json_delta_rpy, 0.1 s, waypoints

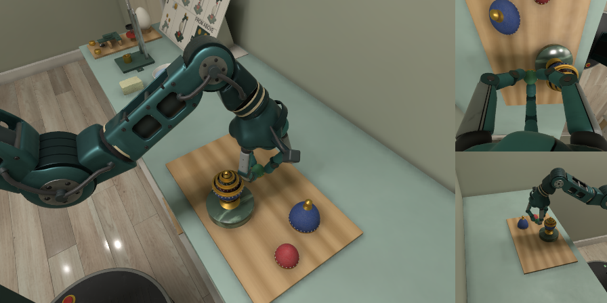R 562 -38 117, 0 0 -100, -90 44 0, 22, tips 0 -21 152, 16 9 152, -16 9 152. Camera 384 -350 557, 24 63 -74, 91 -41 -6

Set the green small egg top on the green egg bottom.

{"arm": {"position": {"x": -26.0, "y": 2.5, "z": 41.9}, "rotation": {"roll": 0.1, "pitch": 0.5, "yaw": -7.5}, "grip": 0.05, "thumb": {"thumb_x": 0.0, "thumb_y": 1.7, "thumb_z": -0.6}, "index": {"index_x": -1.7, "index_y": -1.3, "index_z": -0.9}, "middle": {"middle_x": 1.6, "middle_y": -1.2, "middle_z": -0.9}}}
